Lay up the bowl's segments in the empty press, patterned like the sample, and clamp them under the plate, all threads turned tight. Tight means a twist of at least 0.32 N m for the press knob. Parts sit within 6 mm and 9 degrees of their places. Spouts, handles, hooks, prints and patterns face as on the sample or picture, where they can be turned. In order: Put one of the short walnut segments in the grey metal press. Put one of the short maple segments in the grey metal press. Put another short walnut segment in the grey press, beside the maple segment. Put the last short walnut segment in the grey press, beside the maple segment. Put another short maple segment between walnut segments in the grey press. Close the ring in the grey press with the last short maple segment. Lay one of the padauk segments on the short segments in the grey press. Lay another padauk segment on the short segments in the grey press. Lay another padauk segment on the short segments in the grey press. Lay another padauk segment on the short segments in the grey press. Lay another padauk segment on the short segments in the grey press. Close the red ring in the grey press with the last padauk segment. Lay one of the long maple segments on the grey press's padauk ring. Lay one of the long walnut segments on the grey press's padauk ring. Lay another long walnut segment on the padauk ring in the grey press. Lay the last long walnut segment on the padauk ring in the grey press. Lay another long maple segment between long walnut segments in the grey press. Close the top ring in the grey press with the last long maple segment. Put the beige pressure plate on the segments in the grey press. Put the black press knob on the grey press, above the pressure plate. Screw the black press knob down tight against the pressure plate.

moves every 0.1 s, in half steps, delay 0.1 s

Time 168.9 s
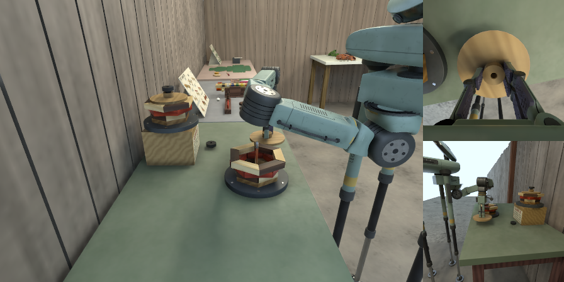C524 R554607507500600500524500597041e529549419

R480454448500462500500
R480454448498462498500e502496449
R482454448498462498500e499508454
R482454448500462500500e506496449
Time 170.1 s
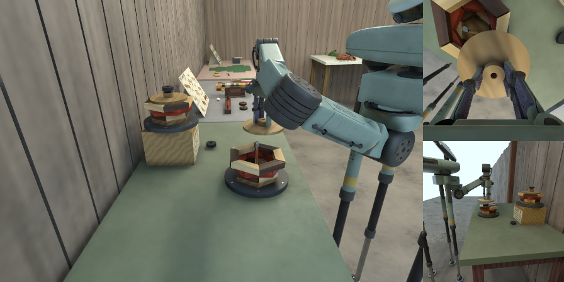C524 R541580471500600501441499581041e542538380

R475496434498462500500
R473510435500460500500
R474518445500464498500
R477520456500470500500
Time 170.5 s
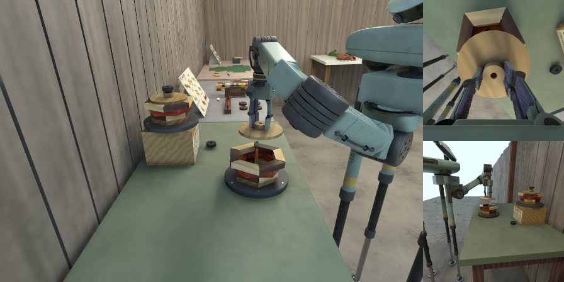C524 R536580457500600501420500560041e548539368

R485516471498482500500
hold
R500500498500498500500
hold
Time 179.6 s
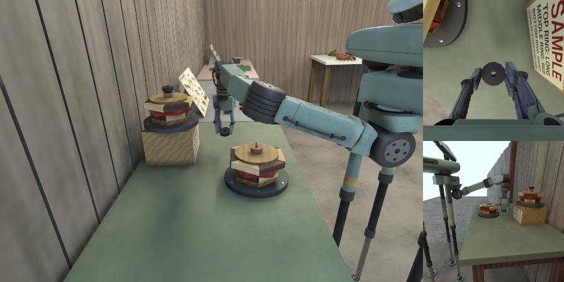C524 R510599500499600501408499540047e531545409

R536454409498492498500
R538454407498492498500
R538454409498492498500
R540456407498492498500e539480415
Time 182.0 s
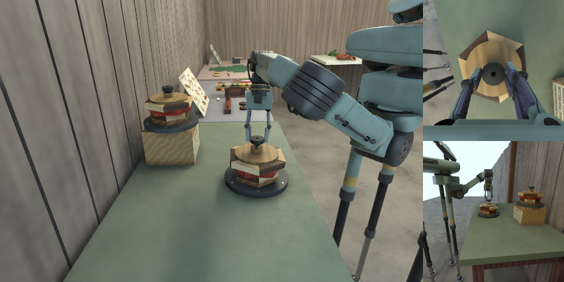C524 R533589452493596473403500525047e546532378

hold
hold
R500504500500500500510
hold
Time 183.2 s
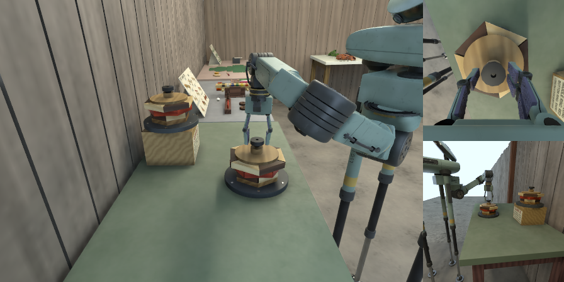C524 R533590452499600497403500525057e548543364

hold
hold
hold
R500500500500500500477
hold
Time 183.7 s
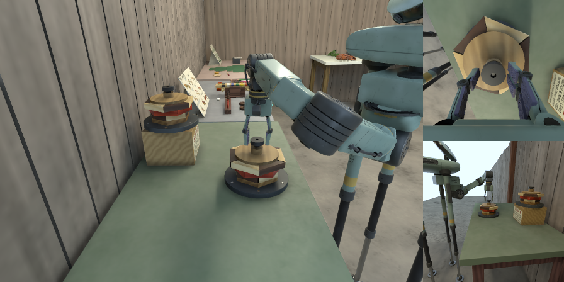C524 R533591452500600500403500526057e549543363

hold
hold
hold
hold
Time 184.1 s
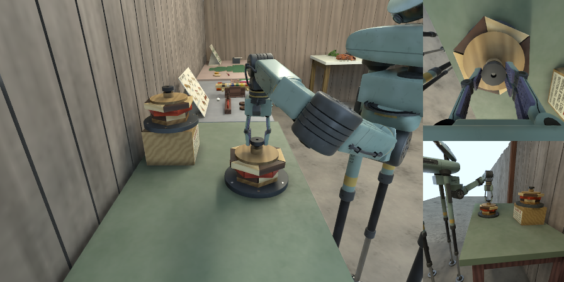C524 R533591452500600500403500526047e549543363

hold
hold
R498500500500524500500e488518503
R498500500500568500500
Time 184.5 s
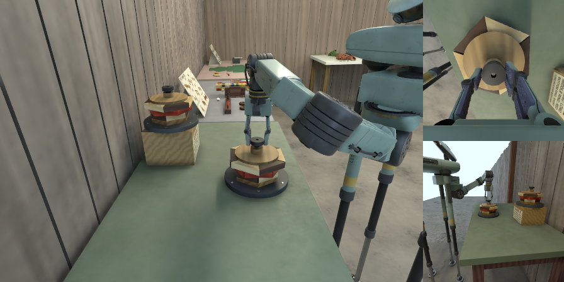C524 R533591452500600500404500528046e548545364

R498502500500598500500
R498502500500606502500e487524506
R498502500500608502500e496508500
R498502500500612500500e496506502
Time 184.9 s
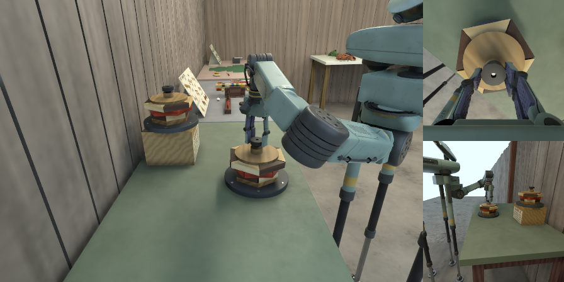C524 R533591452500600500444500583046e544551364

R500502500500610500500e500500500
R500502500500610502500e498504500
R500502500500610502500e500500500
R500502500500608500500e502498500
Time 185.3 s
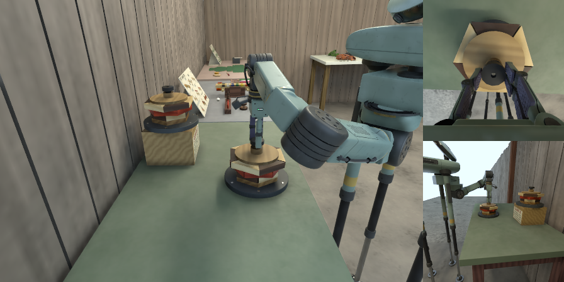C524 R533591452500600500523500597046e544551365

R500502500500610500500e500502500
R500502500500610500500e502500498
R500502500500608500500e498504500
R500502500500608500500e500502498
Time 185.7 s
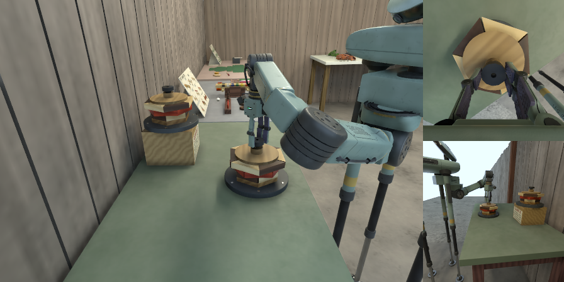C524 R533591452500600500587500550046e544551365

R500502500500608500500e500502498
R500502500500608500500e498504500
R500502500500610500500e502498498
R500502500500608500500e506492495
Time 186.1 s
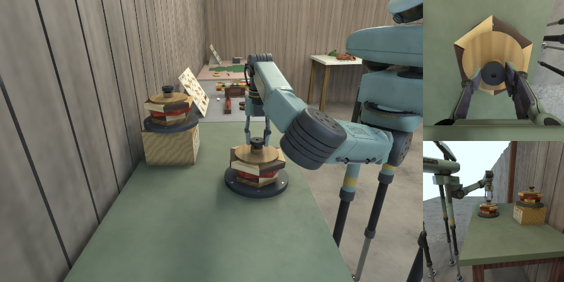C524 R533591452500600500596500470046e544551365

R500502500500608500500e502500496
R500502500500610500500e502498498
R500502500500608500500e500502498
R500504500500610500500e500502498
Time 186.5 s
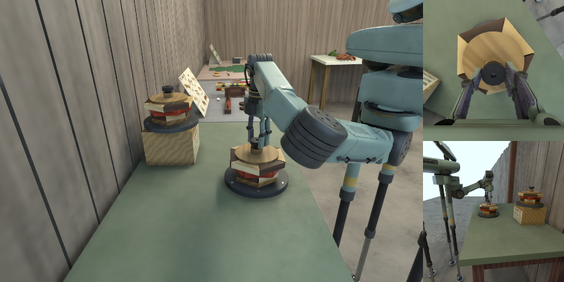C524 R533591452500600500544500410046e544551365

R500504500500608500500e500502498
R500504500500608500500e500504498
R500504500500606500500e502500498
R500504500500608500500e496512498
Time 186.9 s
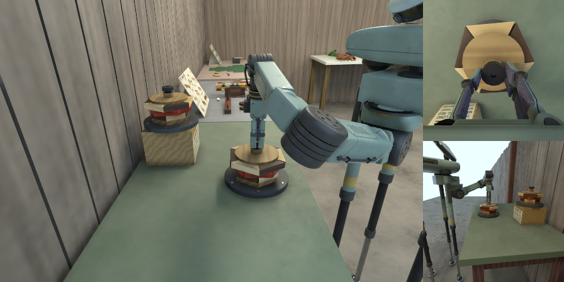C524 R533591452500600500465500406046e544551365

R500504500500610500500e496510498
R500504500500610500500e494514501
R500504500500584500500
R498504500500542500500
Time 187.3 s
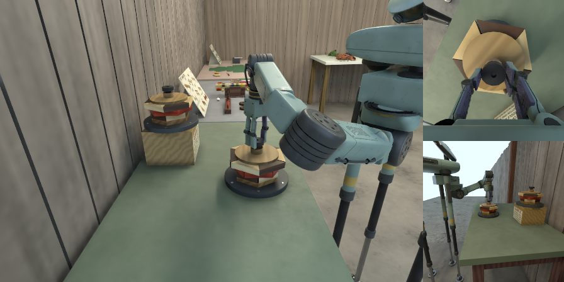C524 R533591452500600500409500459046e543554365

hold
hold
R498504500500498500510
hold
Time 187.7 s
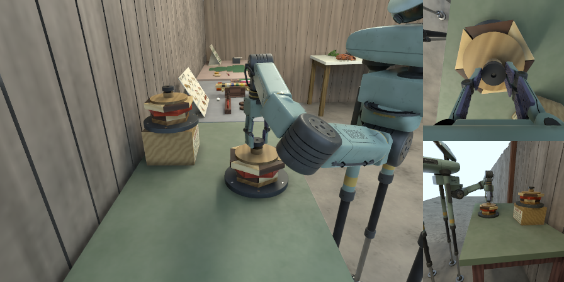C524 R533591452500600500405500469046e542555365

R500502500
hold
R500498500500492500500
R500500500500456500500
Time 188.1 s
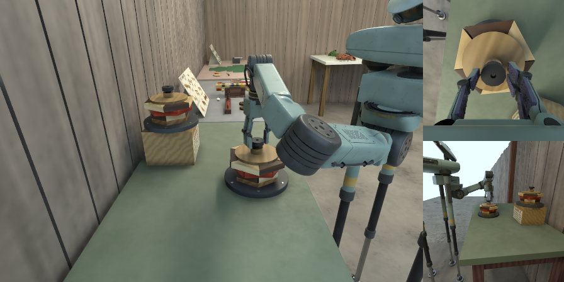C524 R533591452500600500405500468056e542555365

R500500500500416500500
R500500500500396500500e529446491
R500500500500392500500
R500498500502390500500e519470494
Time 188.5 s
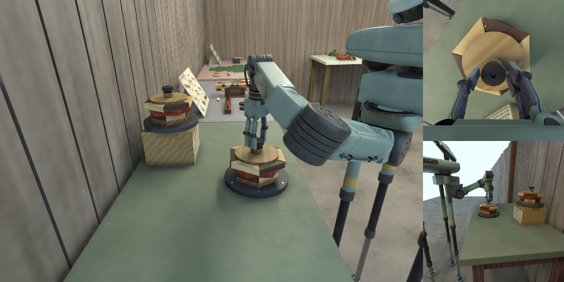C524 R533591452500600500442500418056e548544364

R500500498502392500500e508490497
R500500500500392500500e502496498
R500500500500392500500e500500500
R500500500500390500500e500502500
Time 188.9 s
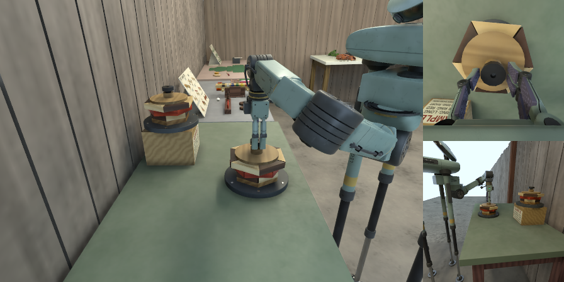C524 R533591452500600500520500402056e549543364

R500500500500394500500e500500500
R500500500500394500500e498502500
R500500500500390500500e498504498
R500500500502390500500e500504498
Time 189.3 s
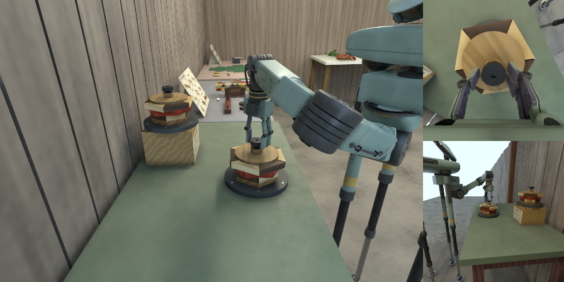C524 R533591452500600500585500447056e549543364

R500500500502390500500e500504498
R500500500500392500500e504494500
R500500500500394498500e500498502
R500500500500390498500e496506500
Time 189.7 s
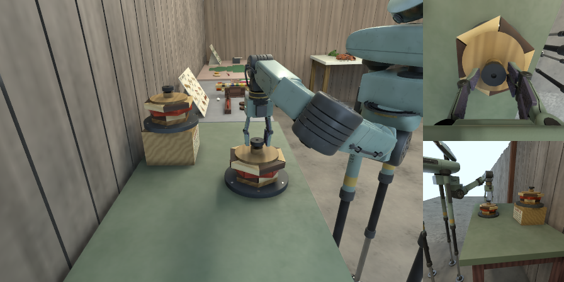C524 R533591452500600500597500525056e549543363

R500500500500390500500e500498500
R500500500500390500500e500500500
R500500500500392500500e496506500
R500500500500390500500e500500500
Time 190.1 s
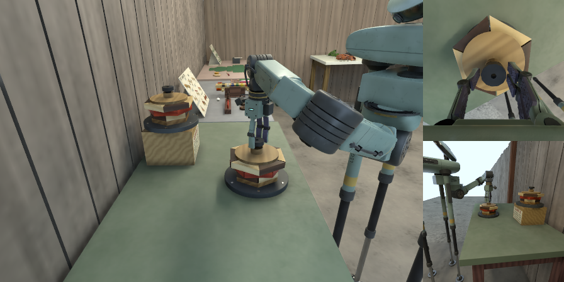C524 R533591452500600500547500588056e548543363

R500500500500392500500e500500500
R500500500500392500500e504494500
R500500500500392500500e502496500
R500500500500394500500e496508500
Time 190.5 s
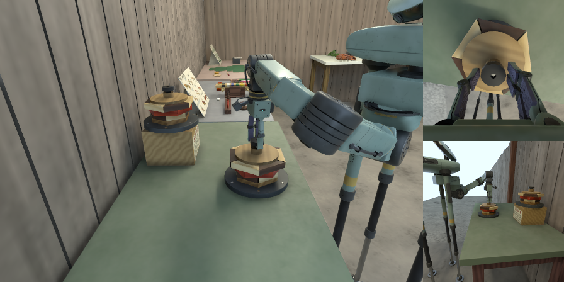C524 R533591452500600500468500595056e549542363

R500500500500390500500e504494500
R500500500500390498500e504492500
R500500500500398498500e508484499
R500500500500434500500
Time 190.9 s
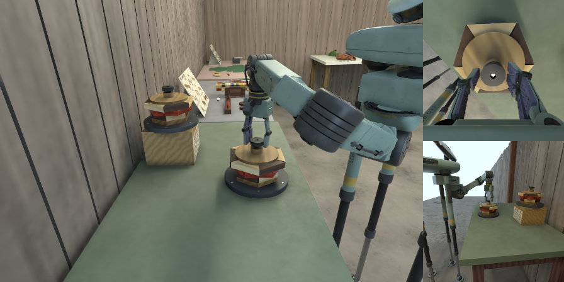C524 R533591452500600500410500543056e550541364

R500500500
hold
hold
R500500500500500500478
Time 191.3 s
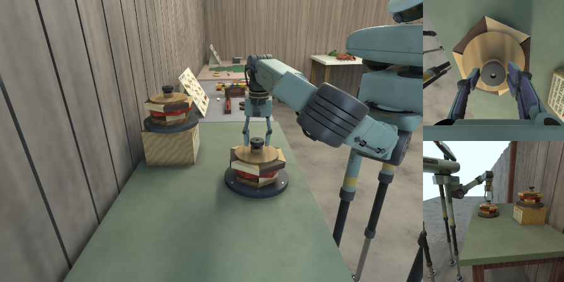C524 R533591452500600500403500524056e551539364

hold
hold
hold
hold
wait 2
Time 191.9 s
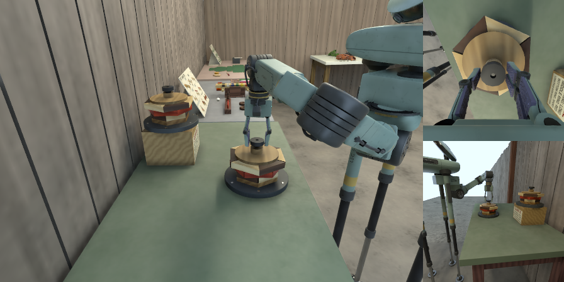C524 R533591452500600500403500524047e551539363

hold
hold
hold
R498500500500508500500
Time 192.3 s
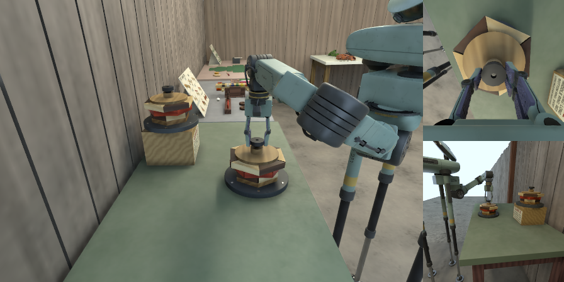C524 R533591452500600500403500524046e551539364

R498500500500546500500
R498500500500586500500e472550501
R498500500500604500500
R498500500502608500500
